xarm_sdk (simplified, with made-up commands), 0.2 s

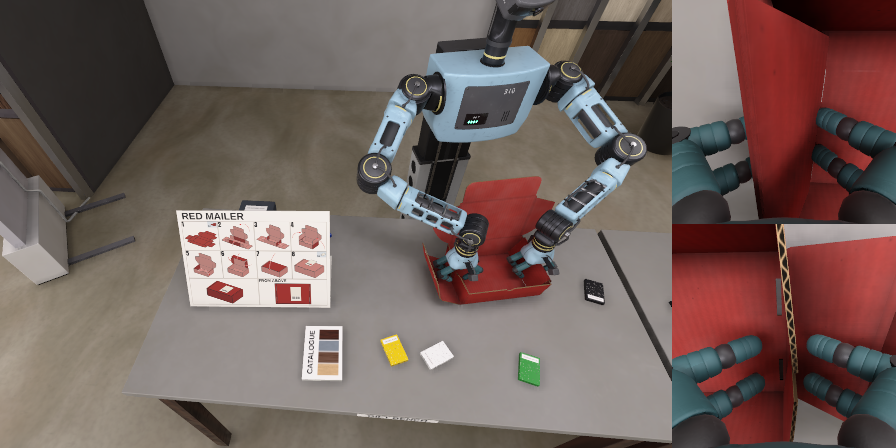R 459 -157 31, 0 0 -100, -4 -100 0, 32, tips 19 -24 110, 19 25 110, -19 24 110, -19 -24 110. L 470 84 15, 1 6 -100, -4 -100 -6, 30, tips 19 31 116, 19 -16 107, -19 -15 107, -19 31 116. Base. Camera 1011 -606 986, -65 10 -75, 16 99 -1
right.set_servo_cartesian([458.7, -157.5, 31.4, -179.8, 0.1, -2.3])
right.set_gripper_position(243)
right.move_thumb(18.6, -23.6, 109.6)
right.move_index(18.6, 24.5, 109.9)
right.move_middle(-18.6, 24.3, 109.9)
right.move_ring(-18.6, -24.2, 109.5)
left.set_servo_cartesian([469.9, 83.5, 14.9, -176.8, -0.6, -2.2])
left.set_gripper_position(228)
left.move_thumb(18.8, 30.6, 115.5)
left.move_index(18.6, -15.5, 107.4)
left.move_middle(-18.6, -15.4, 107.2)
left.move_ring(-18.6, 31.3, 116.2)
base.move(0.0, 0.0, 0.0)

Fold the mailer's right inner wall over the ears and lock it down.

right.set_servo_cartesian([459.7, -157.6, 26.8, -179.8, 0.2, -2.3])
right.set_gripper_position(193)
right.move_thumb(18.6, -19.6, 109.2)
right.move_index(18.6, 19.8, 109.5)
right.move_middle(-18.6, 19.6, 109.4)
right.move_ring(-18.6, -20.0, 109.1)
left.set_servo_cartesian([470.2, 83.3, 11.1, -176.1, -0.4, -2.2])
left.set_gripper_position(111)
left.move_thumb(18.6, 15.1, 110.1)
left.move_index(18.6, 0.9, 94.9)
left.move_middle(-18.6, -0.2, 96.3)
left.move_ring(-18.6, 6.3, 105.7)
base.move(0.0, 0.1, 0.0)
